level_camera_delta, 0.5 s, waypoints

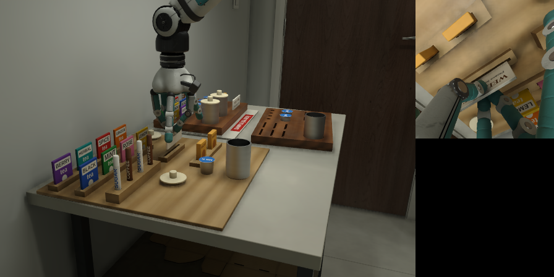R -82 292 935, 0 100 0, -95 0 33, 2, tips 0 -8 147, 100 -32 139, 6 7 148, -7 7 148, -99 -32 140. Base. Camera 1174, 0 33 95, 100 -1 0

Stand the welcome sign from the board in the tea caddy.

R603454565500499499498t500507496i489503506m494493495r506493495l508502505 B500500500
